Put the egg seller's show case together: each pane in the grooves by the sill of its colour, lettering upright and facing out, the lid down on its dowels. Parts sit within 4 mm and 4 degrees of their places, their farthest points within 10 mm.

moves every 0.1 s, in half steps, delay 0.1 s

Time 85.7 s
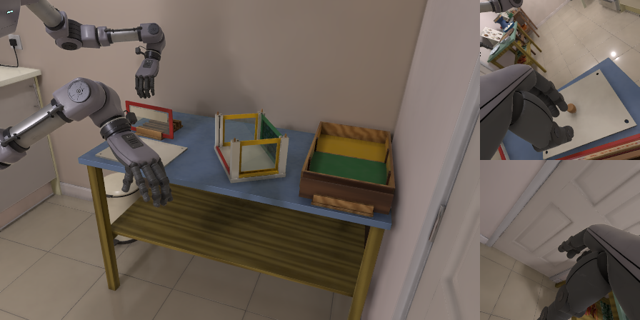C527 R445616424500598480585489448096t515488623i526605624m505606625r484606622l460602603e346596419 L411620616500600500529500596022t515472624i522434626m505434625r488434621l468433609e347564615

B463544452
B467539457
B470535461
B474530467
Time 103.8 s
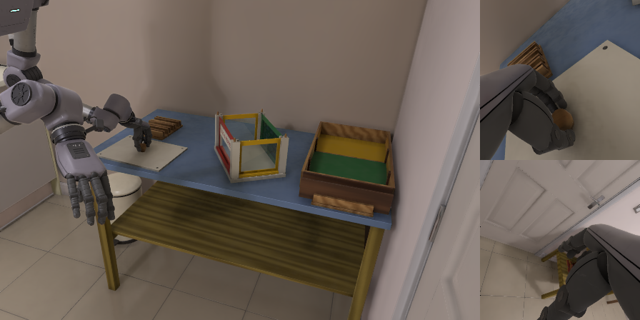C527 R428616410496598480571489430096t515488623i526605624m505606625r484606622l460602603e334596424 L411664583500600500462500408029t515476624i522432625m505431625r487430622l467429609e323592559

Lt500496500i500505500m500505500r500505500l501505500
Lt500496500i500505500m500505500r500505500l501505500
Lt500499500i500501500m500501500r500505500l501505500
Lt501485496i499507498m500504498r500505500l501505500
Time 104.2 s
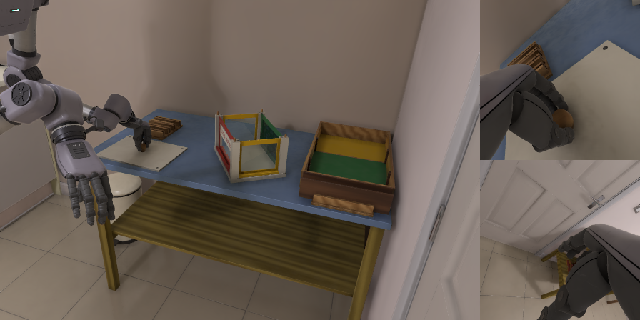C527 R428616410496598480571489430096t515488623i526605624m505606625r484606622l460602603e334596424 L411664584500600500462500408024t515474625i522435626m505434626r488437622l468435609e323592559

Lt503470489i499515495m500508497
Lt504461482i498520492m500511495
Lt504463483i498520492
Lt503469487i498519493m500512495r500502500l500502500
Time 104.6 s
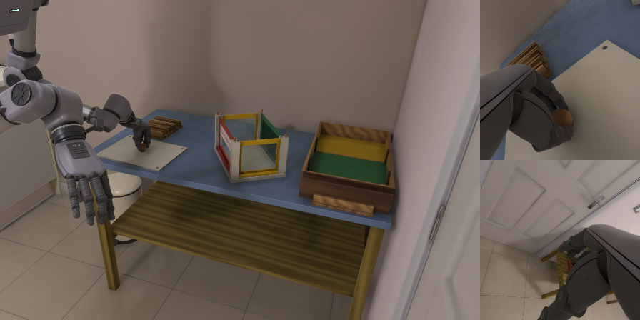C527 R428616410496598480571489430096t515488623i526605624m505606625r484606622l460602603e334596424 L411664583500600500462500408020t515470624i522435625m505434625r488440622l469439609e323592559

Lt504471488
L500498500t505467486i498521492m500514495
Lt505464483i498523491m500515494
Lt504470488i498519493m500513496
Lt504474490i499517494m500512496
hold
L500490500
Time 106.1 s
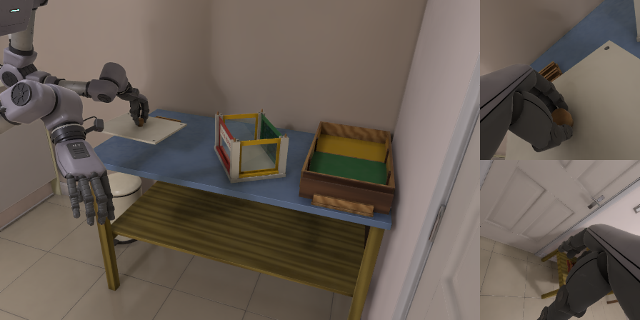C527 R428616410496598481571489430096t515488623i526605624m505606625r484606622l460602603e334596424 L411631583500600500462500408020t514470624i522436626m505433626r488442622l469440609e320591561

L542412494500518500500
L571436492500526500500
L591466489502528500500
L603488485502526500500
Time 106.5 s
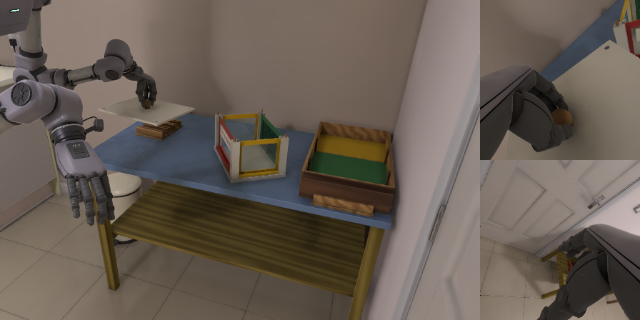C527 R428616410496598480571489430096t515488623i526605624m505606625r484606622l460602603e334596424 L424617582500600500447500415020t515470624i522435626m505434626r488442622l469440609e333594563

L611496484500526500500
L607498486500526500500
L609498486500526500500
L609498484500526498500
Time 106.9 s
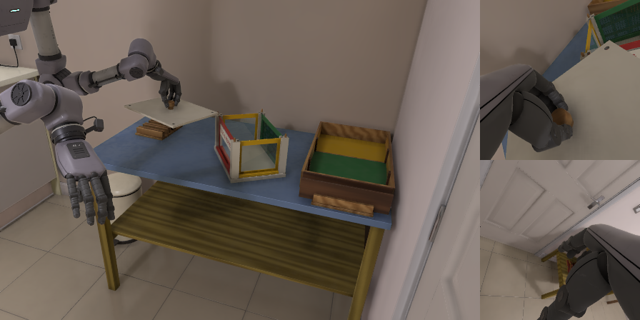C527 R428616410496598480571489430096t515488623i526605624m505606625r484606622l460602603e334596424 L448617579499600500432499427020t515470624i522435626m505434626r488442622l469440609e354597562

L609496484500526498500
L607498484500524498500
L609498484500524498500
L609498484500526498500
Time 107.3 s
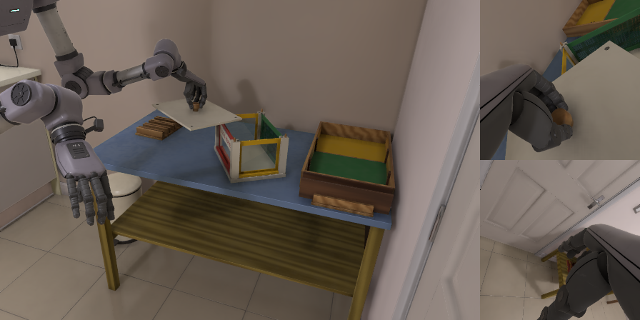C527 R428616410496598480571489430096t515488623i526605624m505606625r484606622l460602603e334596424 L471617575499600500419500441020t515470624i522435626m505434626r488442622l469440609e374594560

L609498486500526498500
L609498486500524498500
L611498484500524498500
L609498484500526498500
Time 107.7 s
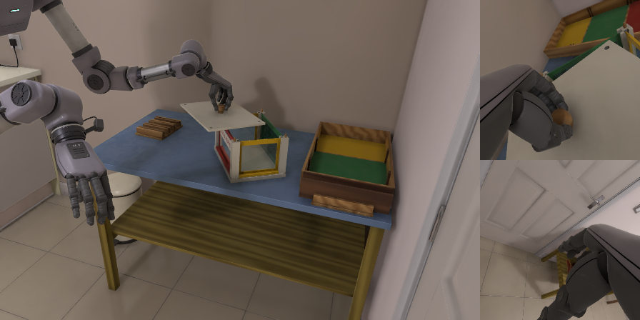C527 R428616410496598480571489430096t515488623i526605624m505606625r484606622l460602603e334596424 L495617572499600500409500458020t515470624i522435626m505433626r488442622l469440609e394586558

L601498485500524498500m500516493
L587498489500520498500
L565498489500514498500
L536498494500508498500
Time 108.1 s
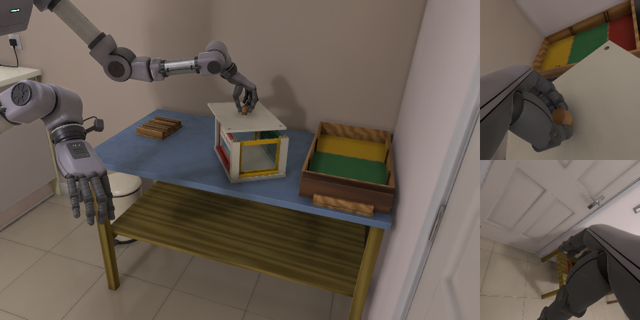C527 R428616410496598480571489430096t515488623i526605624m505606625r484606622l460602603e334596424 L514617570500600500404500472020t515470624i522435626m505434626r488442622l469440609e410575555

L514500497
hold
L500500500500500500500
Lt507465484
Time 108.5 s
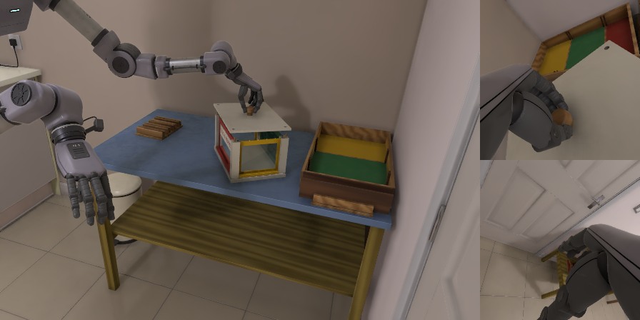C527 R428616410496598480571489430096t515488623i526605624m505606625r484606622l460602603e334596424 L515617569500600500404500474020t515470624i522435626m505434626r488442622l469440609e411573555

hold
L500500500
L502504498502498498500
L502508496
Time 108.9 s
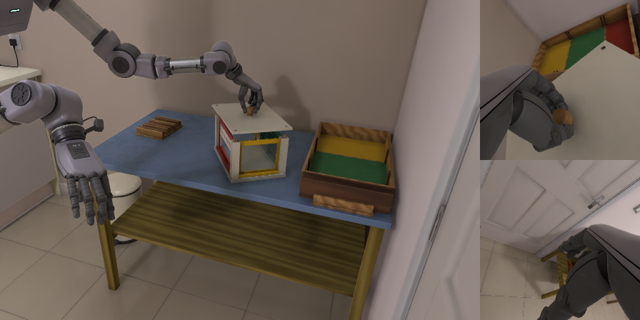C527 R428616410496598480571489430096t515488623i526605624m505606625r484606622l460602603e334596424 L516618569501600501404501473020t516470624i522435626m505434626r488442622l469440609e411574555

L502508494502498498500
L500508496502498498500
L500508496
L500508500500500498500
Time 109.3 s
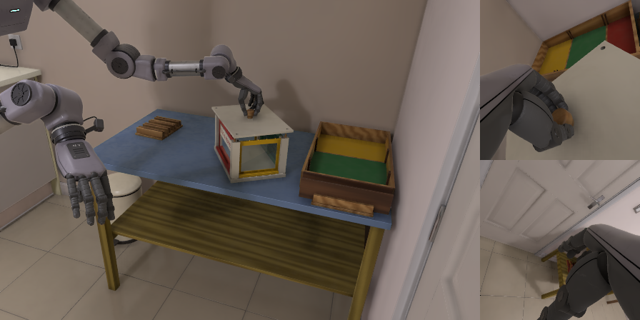C527 R428616409496598480571489430096t515488623i526605624m505606625r484606622l460602603e334596424 L516620568501600502404502472020t516470624i522435626m505434626r488442622l469440609e411574553

L502506502
L502508502
L502508500
L500510500
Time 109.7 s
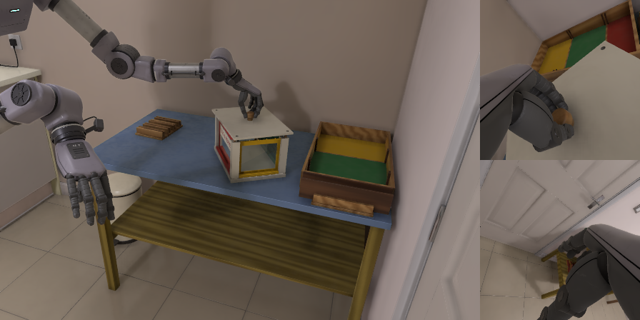C527 R428616410496598480571489430096t515488623i526605624m505606625r484606622l460602603e334596424 L516622568502600502404503472020t516470624i522435626m505434626r488442622l469440609e411574553

L498514498t504465484
L498498500
hold
hold
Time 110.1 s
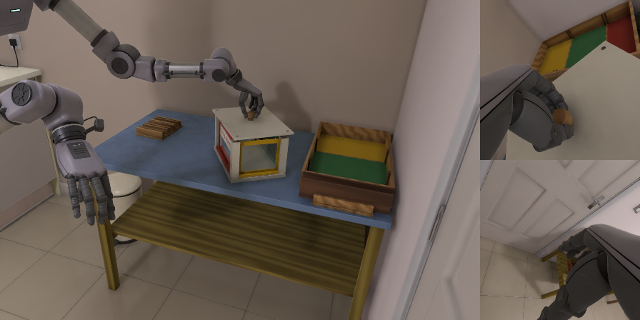C527 R428616410496598480571489430096t515488623i526605624m505606625r484606622l460602603e334596424 L516622568502600502404503472020t516470624i522435626m505434626r488442622l469440609e411574553

hold
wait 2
L498492500
L498486500
hold
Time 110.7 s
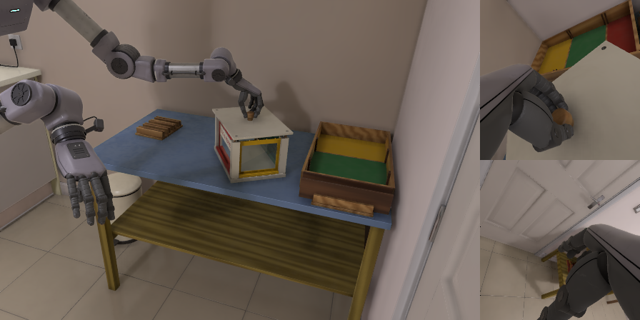C527 R428616410496598480571489430096t515488623i526605624m505606625r484606622l460602603e334596424 L516621568502600502404502472020t516470624i522435626m505434626r488442622l469440609e410574554

hold
L502496500
hold
hold
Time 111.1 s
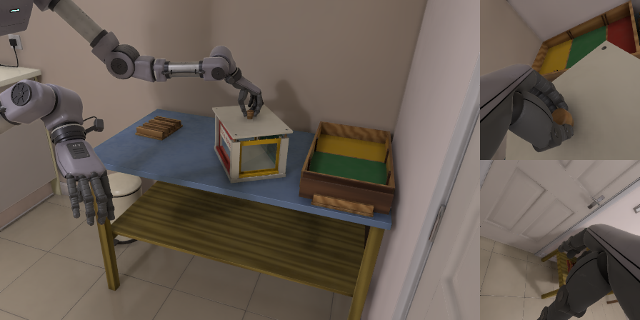C527 R428616410496598480571489430096t515488623i526605624m505606625r484606622l460602603e334596424 L516620568502600502404503472020t516470624i522435626m505434626r488442622l469440609e410574554

hold
hold
L502496500
hold
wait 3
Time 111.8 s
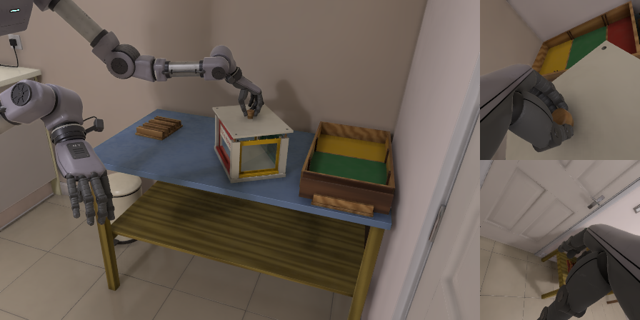C527 R428616410496598480571489430096t515488623i526605624m505606625r484606622l460602603e334596424 L516620568502600502404503472020t516470624i522435626m505434626r488442622l469440609e411574554

L500498500500502502500t503465485m500516493
L500498500500504502500
L500496500500506500500
L500500500
L500504502t506464484
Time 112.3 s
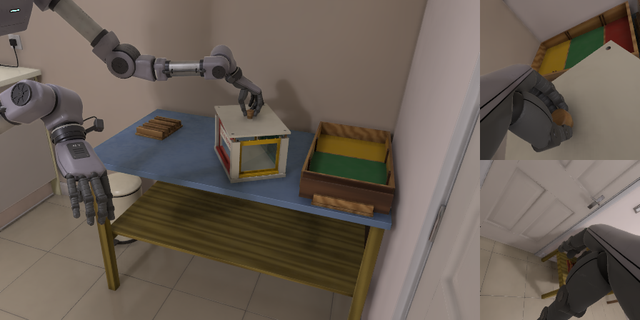C527 R428616410496598480571489430096t515488623i526605624m505606625r484606622l460602603e334596424 L516620568502600502403502475020t513471624i522436625m505434626r488442622l469440609e411574554

L500508500
L500508500
L500508500
L502508500
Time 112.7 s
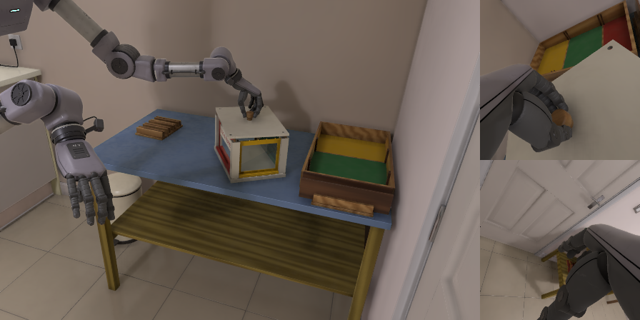C527 R428616410496598480571489430096t515488623i526605624m505606625r484606622l460602603e334596424 L516622568502600502403502475020t513471624i522437625m505434626r488442622l469440609e410574554

L500512500
L498498500
Lt508464484
hold
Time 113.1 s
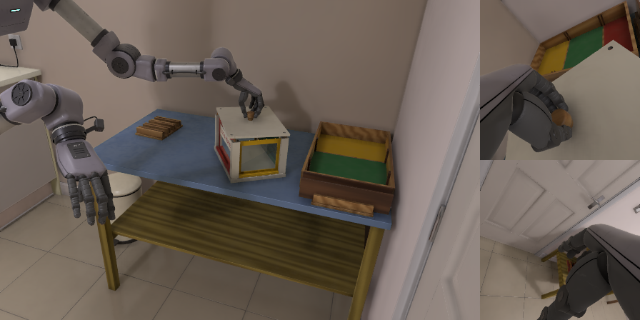C527 R428616410496598480571489430096t515488623i526605624m505606625r484606622l460602603e334596424 L516622568501600502403502475020t513471624i522437625m505434626r488442622l469440609e411574554

hold
hold
hold
L500492500
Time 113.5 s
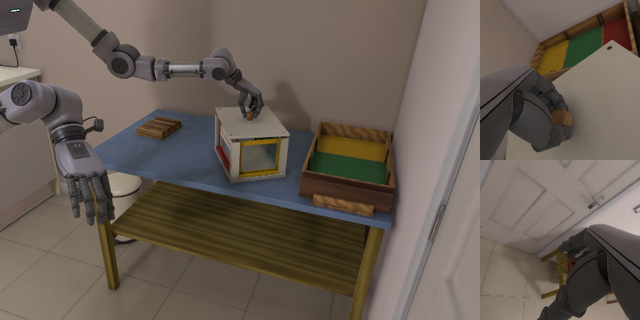C527 R428616410496598480571489430096t515488623i526605624m505606625r484606622l460602603e334596424 L516622569501600502403502475020t514471624i522436625m505434626r488442622l469440609e411574554

L500486500
hold
L502492500
hold
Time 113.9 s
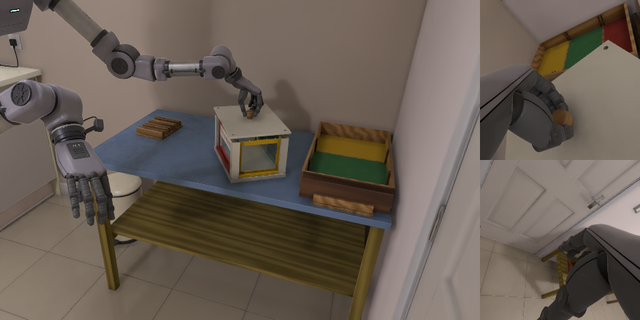C527 R428616410496598480571489430096t515488623i526605624m505606625r484606622l460602603e334596424 L516620569502600502403502475020t515471624i522436625m505435626r488442622l469440609e411574554

hold
hold
L502498500498498502500
hold
L502498500500496502500
